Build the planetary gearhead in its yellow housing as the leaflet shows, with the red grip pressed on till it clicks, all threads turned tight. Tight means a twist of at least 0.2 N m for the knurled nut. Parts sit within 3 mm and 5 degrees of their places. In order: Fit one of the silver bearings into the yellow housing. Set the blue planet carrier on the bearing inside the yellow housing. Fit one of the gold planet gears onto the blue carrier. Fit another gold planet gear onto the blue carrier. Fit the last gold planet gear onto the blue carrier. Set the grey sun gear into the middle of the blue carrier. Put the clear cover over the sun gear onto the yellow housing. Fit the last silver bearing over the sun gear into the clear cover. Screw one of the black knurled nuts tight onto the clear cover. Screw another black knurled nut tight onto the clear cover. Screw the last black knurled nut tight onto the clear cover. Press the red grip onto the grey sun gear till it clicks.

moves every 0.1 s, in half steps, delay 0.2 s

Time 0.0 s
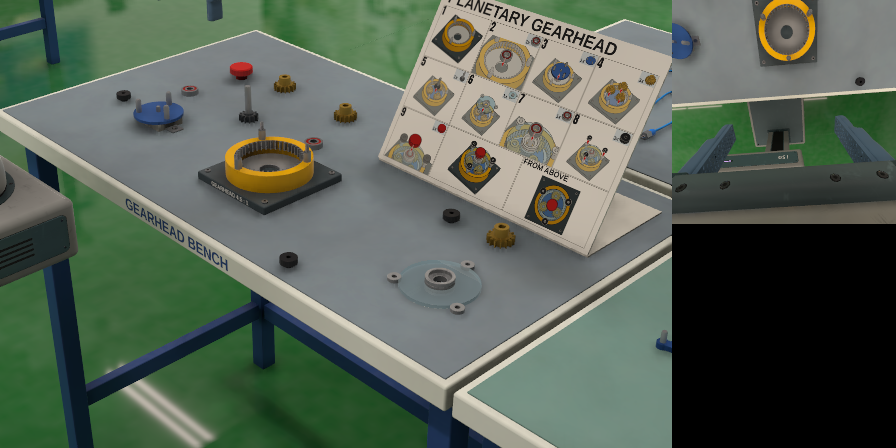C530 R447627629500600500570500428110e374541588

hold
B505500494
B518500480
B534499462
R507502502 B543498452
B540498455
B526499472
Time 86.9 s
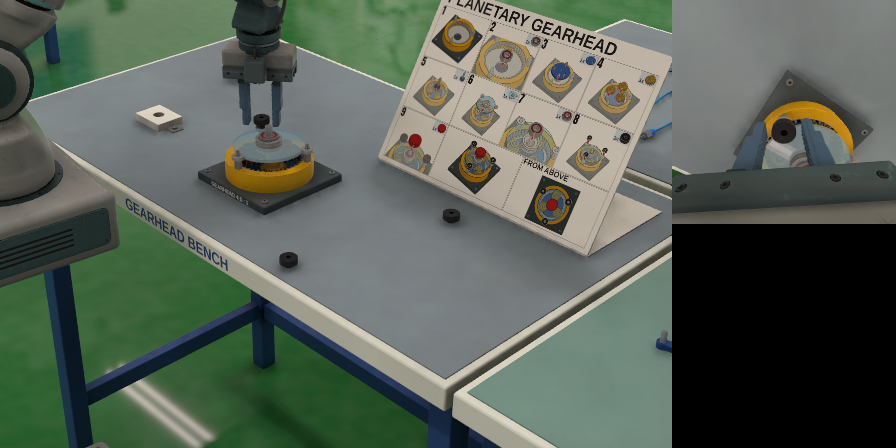C530 R469687663500600500600500498038e436560619

R502500499500372500500
R500500500499372498500
R498500501499370498500
R498500501500370500500
R500500500500388500463
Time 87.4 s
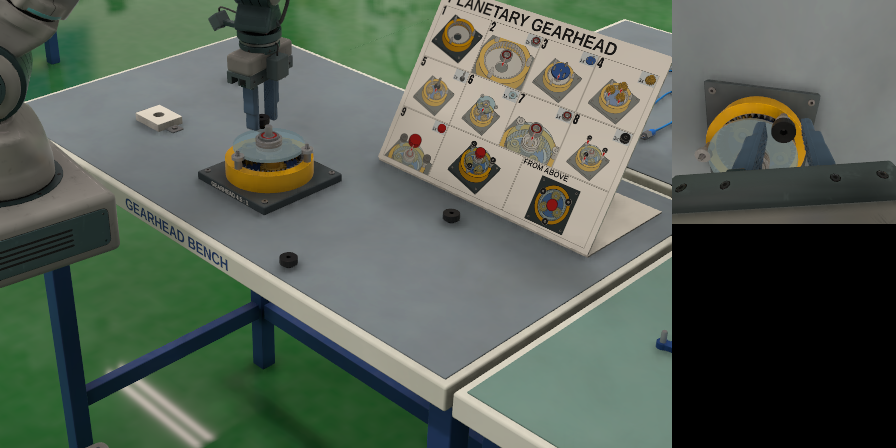C530 R469687663500600500536500593038e445564608

R502500499500470500500
R499502498500562500500
R498502501500618500500
R498502501501630502500
R498502501501632502500
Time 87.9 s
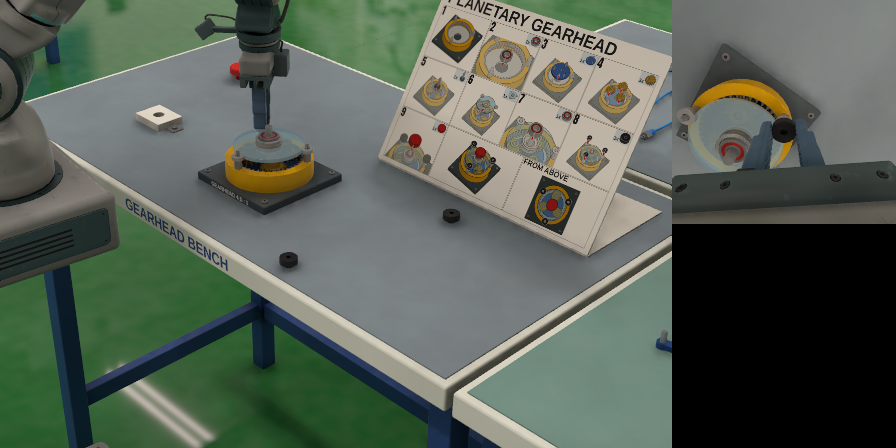C530 R469687663500600500520500598025e447565605

R498502501501632502500
R498502501500630500500
R500502500500630500500
R500502500501630502500
R500500500501630502500
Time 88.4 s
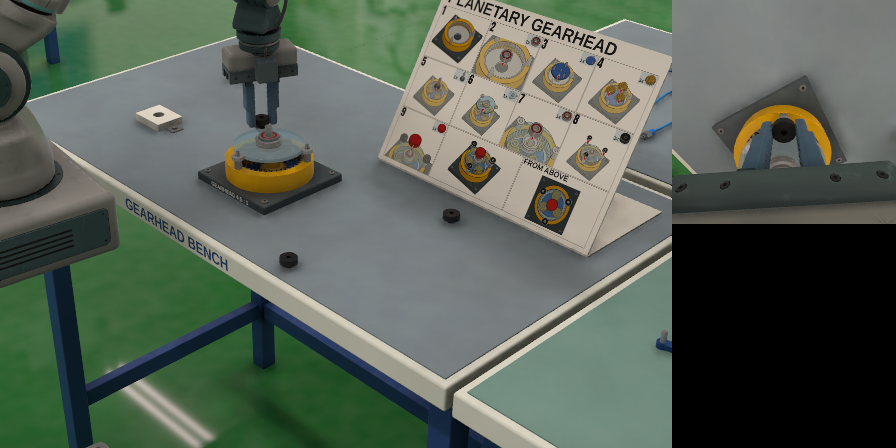C530 R469687663500600500597500524025e439561615

R501500502501630502500
R501500502501630502500e476496528
R501502502501628502500
R501502502501628502500
R501500502503630500500
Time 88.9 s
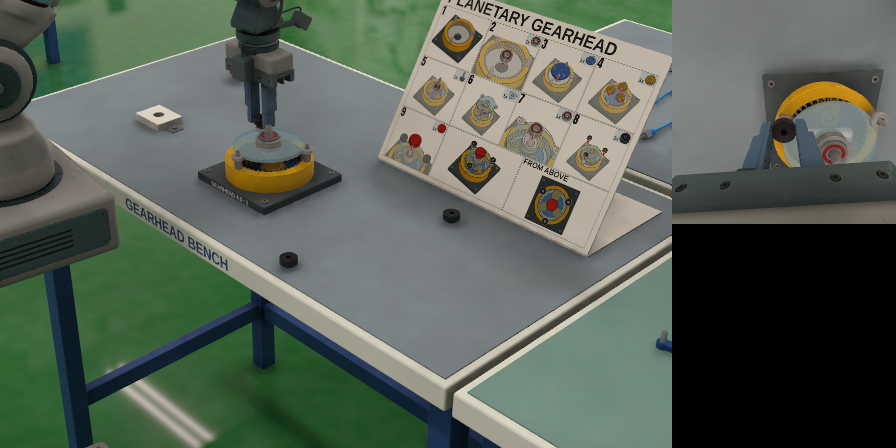C530 R469687663500600500555500417025e431559625

R501500502503630500500
R501500502503630500500
R500500500503630500500
R502502499502630499500
R502502499502628499500
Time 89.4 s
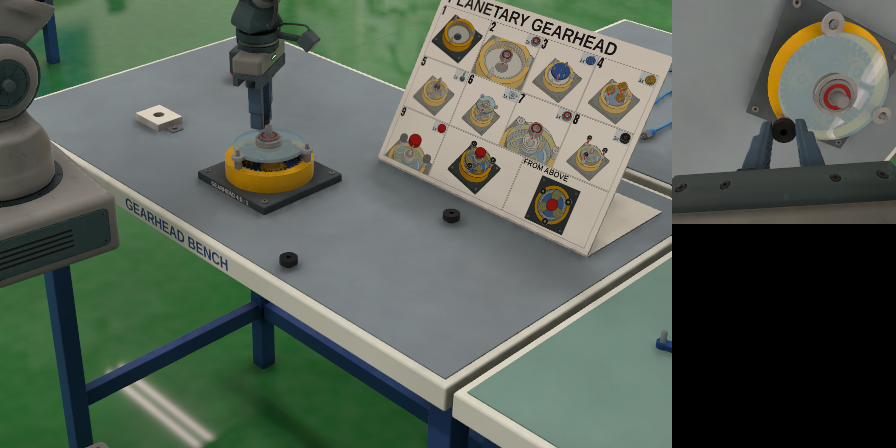C530 R469687663500600499459499409025e425559632

R502502499502628499500
R502500499502628499500e476504528
R502500499502630499500
R502500499502622499500
R499500498502580499500
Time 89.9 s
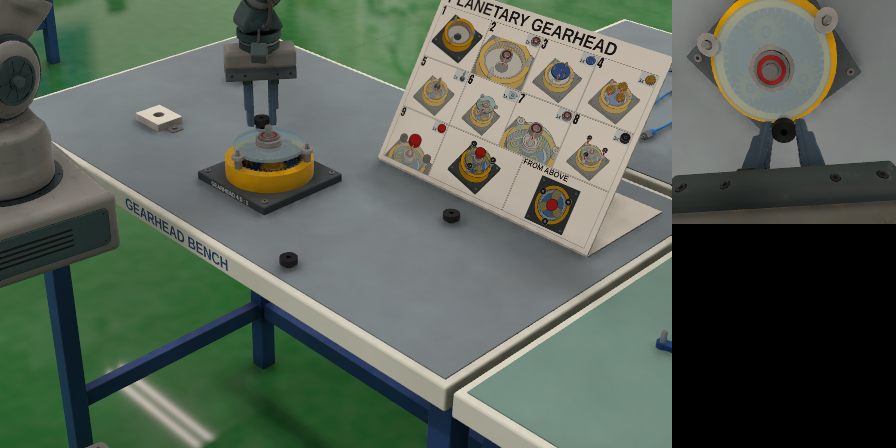C530 R469687663500600500400500508025e418560642

hold
R499500498500506500500
hold
hold
hold
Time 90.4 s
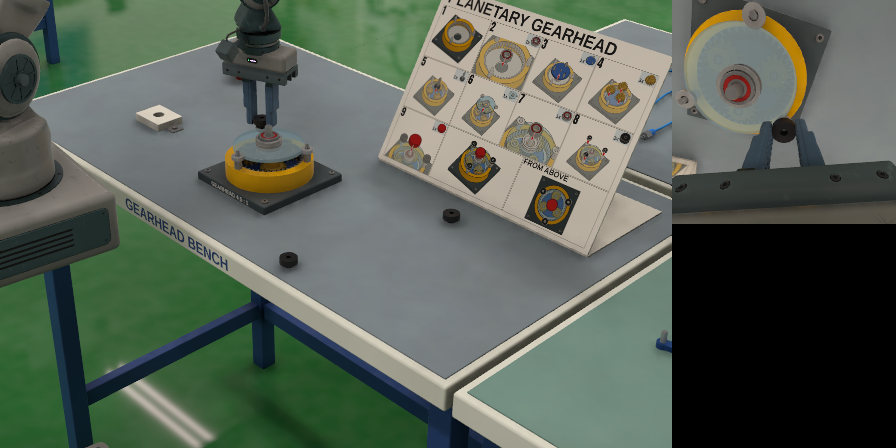C530 R469687663500600500410500543025e416561644

R499500498499450498513
R499500498499400498500
R502500499500370500500
R502500499500370500500
R500500500499370498500
R498500501499370498500
